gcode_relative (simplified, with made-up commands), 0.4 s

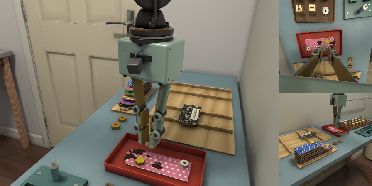R 676 210 986, 1 0 -100, -97 23 -1, 19. Camera 808 -215 1302, -32 86 -41, 94 35 1

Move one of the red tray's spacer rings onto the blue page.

G91 G1 X-14.6 Y27.0 Z56.2 A0.1 B0.2 C-12.2 S15.9
